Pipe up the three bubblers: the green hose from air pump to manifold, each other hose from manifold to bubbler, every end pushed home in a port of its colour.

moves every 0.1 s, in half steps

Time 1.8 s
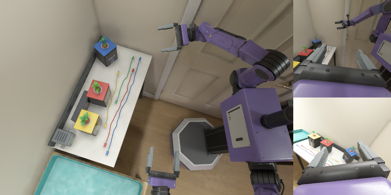C570 R534688389402515485480457588094e630644334 L536689262514507599598514485094e608673185

hold
R500502498
R493512493497500496500
R485530485492498491500
R474552471487496484500e487500515
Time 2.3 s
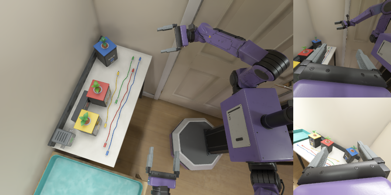C570 R533689388403517485479459589094e629644334 L536689262514507599598514485094e608673185

R464576454483494477500e482500522
R457596437478492470500e477500525
R455616419474492464500e469502529
R457632399471490459500e466506532
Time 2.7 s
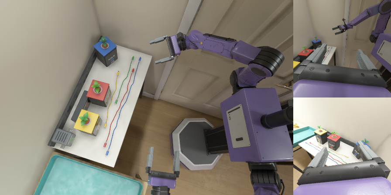C570 R526705378407530478470475592094e625644338 L536689262514507599598514485094e608673185

R463642377470490453500e462508536
R475646356469488449500e459510539
R487642337469488449500e458512543
R504632318469486449500e456514546
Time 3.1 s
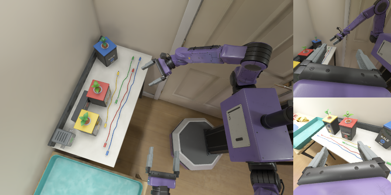C570 R520731354421550464460503592094e618646345 L536689262514507599598514485094e608673186

R517616305471486449500e455518550
R531592294472486453500e455520552
R543564289473486457500e458524553
R553534291476488462500e460526553
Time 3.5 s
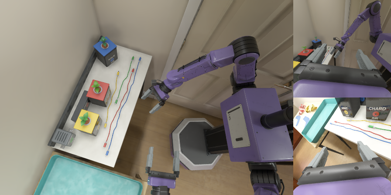C570 R524749319441563449458530586094e610650353 L536689262514507599598514485094e608673186

R563512299483486467500e463526546
R578504313497482476500e464526532
R594510332516474487500e466526511
R605514354530468498500e468524492
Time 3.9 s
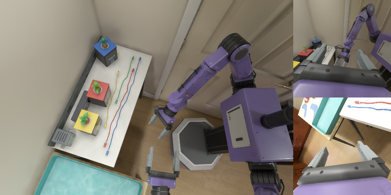C570 R537751286458569442456540580094e604654358 L536689262514507599598514485094e608673186

R607512376536468507500e470522484
R598498392534470516500e472522481
R587484407529474521500e474522481
R576472421523478522500e478520482
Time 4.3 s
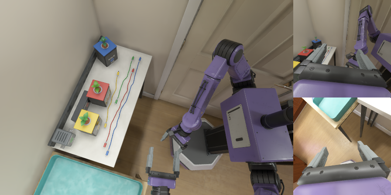C570 R555752265462578450439519577094e599658355 L536689262514507599598514485094e608674186

R566464432517484521500e480518484
R555460442510488520500e483516485
R547458452506490519500e485512489
R537462462503492516500e488510492
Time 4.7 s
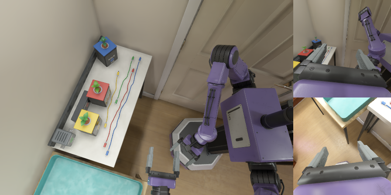C570 R565745254456577454431504572094e596660352 L536689262514507599598514485094e608673186

R529468472500496512500e493508493
R519476482500498508500e495506495
R510486490
hold
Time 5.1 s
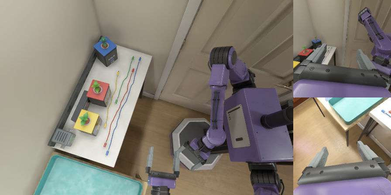C570 R569740250453574453429500571094e595661351 L536689262514507599598514485094e608673186

hold
hold
R500496500 L500496500
R500484500e498486500 L500484500e500484500
R500466500e498468500 L500466500e500466500
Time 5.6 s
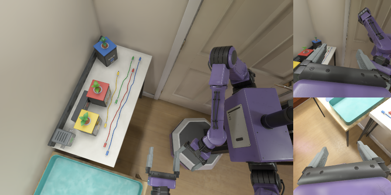C570 R569738250453574453429500571094e595661351 L536687262514507599598513485094e608673186

R500450500e500452502 L502448502e500450500
R502440502e503446504 L502438502e502446502
R502440502e503446504 L502440502e502448500
R500444500e500448502 L500444500e500448500
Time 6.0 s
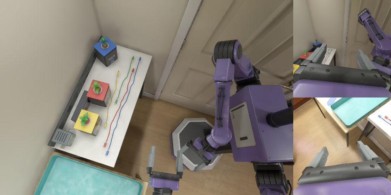C570 R569728250453574453429500571094e595652351 L536677262514507599598514485094e609664186

R500452500e500450498 L500452500e500450500
R498464500e497454495 L498464500e498454498
R500480500 L500480500e498470498
hold
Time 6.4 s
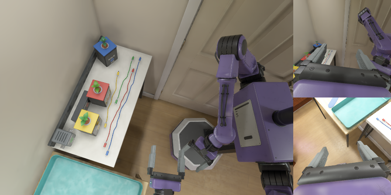C570 R569722250453574453429500571094e595644351 L536671262514507599598514485094e608656185

hold
hold
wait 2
B501500500
B507500502
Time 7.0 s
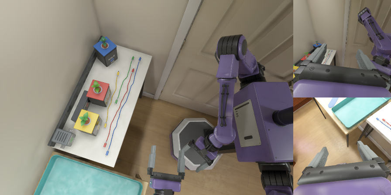C570 R569722250453574453429500571094e595644351 L536671262514507599598514485094e608656185

B517500505
B529500508
B540500511
B549501514
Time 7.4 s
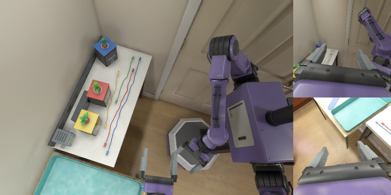C570 R560722247453574452428500569094e582644349 L526671259512507599598514487094e599656184

B556501516
B562501516
B565501516
B566501517
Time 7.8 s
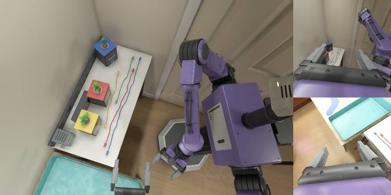C570 R535722240456574450425500566094e553644343 L501671250507507600599514492094e579656179

B564501517
B561501516
B556501515
B549501513
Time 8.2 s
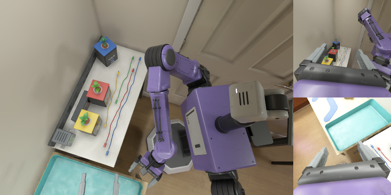C570 R511723232459574448421500562094e524644336 L476671240502507600599513497094e558656173

B540501511
B529500507
B518500503
hold
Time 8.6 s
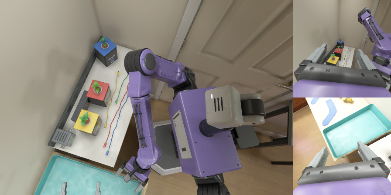C570 R498723228460575447420500560094e510644331 L463672235500507600599513499094e547656170

B501500496
B499500488
B500500479
L494502502 B500500470
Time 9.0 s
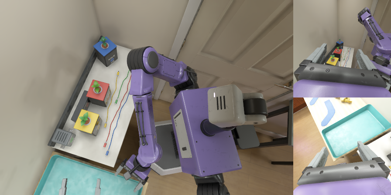C570 R498722231458574448422500563094e511644334 L464671239503507600599514496094e543656171

R494502503 B500500462
B500500454
R503498504 L503498506 B500500448
R503498504 B500500441
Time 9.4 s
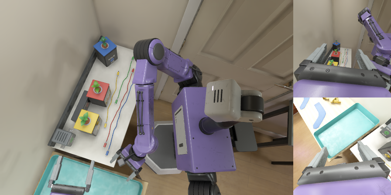C570 R491722243452574454431500572094e519644344 L458671256516507598598514483094e529656178

B500500436
B500500431
B500500426
B500500422
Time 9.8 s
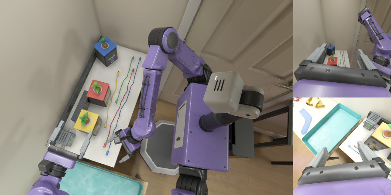C570 R485723265443574465447500585094e533644357 L455671284536507593592513464094e509656193

B500500420
B500500418
R501500502 B500500417
B500500417
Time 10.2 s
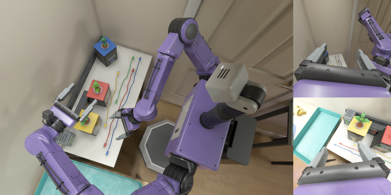C570 R483722291436574480470500595094e552644369 L459671317557507582580514442094e489656216

L501500502 B500500418
B500500420
B500500422
B500500426
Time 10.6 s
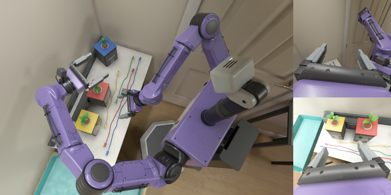C570 R488723316433574496493500600094e574644375 L471671347575507565564513425094e476656242

B500500430
B500500435
L499498497 B500500441
R499498497 B500500447
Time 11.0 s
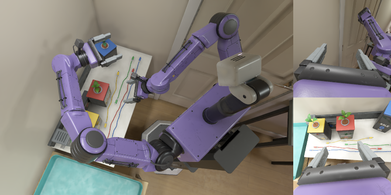C570 R497723335434574509513500599094e593644376 L486671369587507549548513413094e470656265

B500500454
L499500497 B500500462
B500500470
B500500478
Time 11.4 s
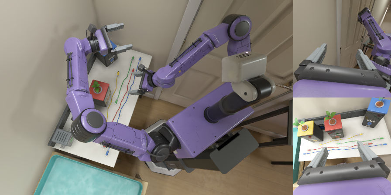C570 R504722346435574517525500597094e604644375 L497671381592507538537514408094e468656279

L499500497 B500500486
R499500497 L497500497
hold
hold
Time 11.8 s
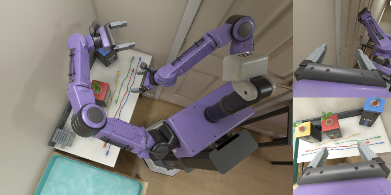C570 R505722348436574518527500596094e606644375 L499671383593507536535514407094e468656282

hold
hold
hold
E507501
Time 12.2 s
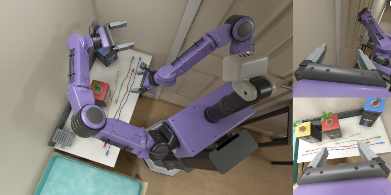C570 R505722348436574518527500596094e606644375 L499671383593507536535514407094e468656282

E529503
E561505
E595508
E622511
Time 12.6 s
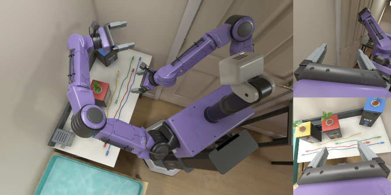C570 R505722348436574518527500596094e606644375 L499671383593507536535514407094e468656282

E637512
E638512
E624511
E598509
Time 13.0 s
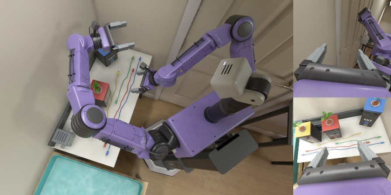C570 R505722348436574518527500596094e606644375 L499671383593507536535514407094e468656282

E563506
hold
hold
hold
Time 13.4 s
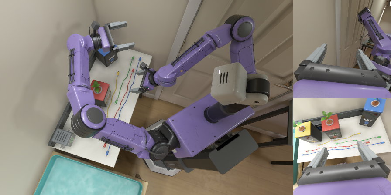C570 R505722348436574518527500596094e606644375 L499671383593507536535514407094e468656282

hold
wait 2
R514516492500498500500
R531534484500496500500
R551556472500492500500
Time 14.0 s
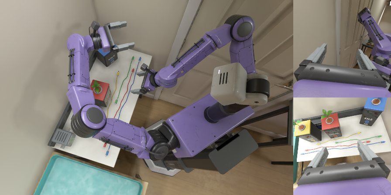C570 R507725347436574518526500596094e606644375 L499671383593507536535514407094e468656282

R563572465500490500500
R574584460500488500500
R578588457500488500500
R576586458500488500500
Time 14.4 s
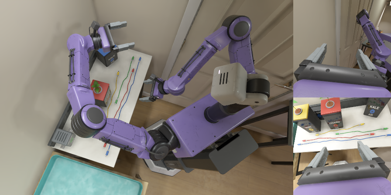C570 R519738340434574514520500598094e605647378 L499671383593507536535514407094e468656282

R570580461500488500500
R558564468500490500500
R543546476498492501500
R525526485
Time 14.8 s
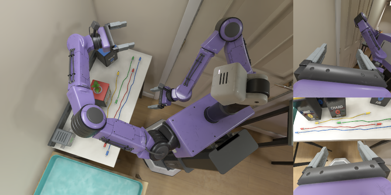C570 R530750334433574509514500599094e600653380 L499671383593507536535514407094e468656282

hold
hold
hold
hold
L501500502
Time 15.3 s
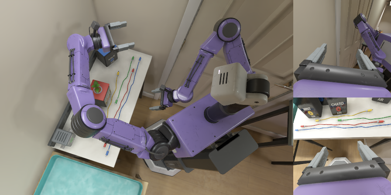C570 R531752333433574508513501599094e600654381 L499671383593507536535514407094e468656282

L502500508498496499500
L505502517495492497500
L507504527492488494500e499502504
R500500500 L508508539490482492500e498506507
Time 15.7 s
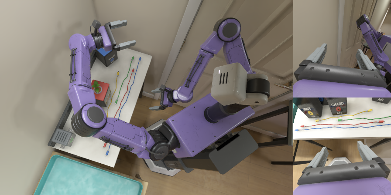C570 R531752333433574508513500599094e600654381 L500672386591506540540510409094e468655283

L507512550487478491500e498508507
L507514558485472489500e501504510
L506522564482468488500e501504512
L504528571480464487500e501506512
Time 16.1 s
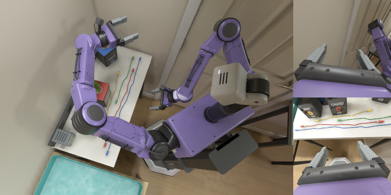C570 R531752333433574508513500599094e600654381 L501675396584505555555498416094e468657285

L501536576478460487500e500508515
L497546577475456490500e500508515
L493556576473452491500e500508515
L490564573471448491500e500508516
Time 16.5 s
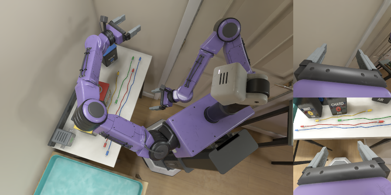C570 R531752333433574508513500599094e600654381 L501683410567509574574482435094e468658288

L487574568469446494500e500510516
L482582558468444496500e501510518
L477590547467444498500e501512518
L474596534465444499500e501512520
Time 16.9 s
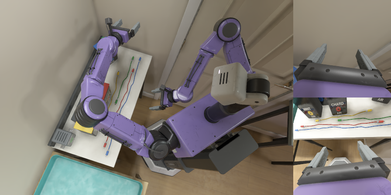C570 R531752333433574508513500599094e600654381 L497697420540524588590470467094e468660291

L470600520463444501500e503512520
L469598506464444503500e503512520
L469598492462444506500e503514520
L471592477465446507500e503512520
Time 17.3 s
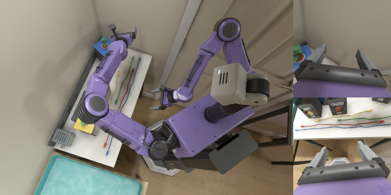C570 R531752333433574508513501599094e600654381 L492715421509544589595469506094e469663295

L474588463465448509500e503512520
L474578455467450509500e503512518
L478572446467452509500e503514520
L480564441470456510500e503514518
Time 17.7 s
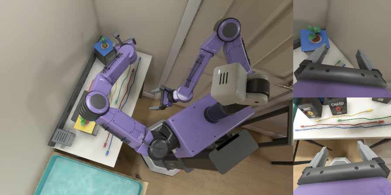C570 R531752333433574508513501599094e600654381 L487729413481561577589478539094e469665298

L484556438471460510500e505510517
L488548437473462509500e505510517
L493540440475466509500e504508515
L494532444479470507500e504510514
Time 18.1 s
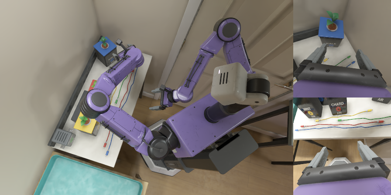C570 R531752333433574508513500599094e600654381 L485737402462570561579491560094e469667300

L495526450481474507500e503508510
L497520455485478504500e502506508
L499514465488484503500e502504506
L502510475490490503500e501502504
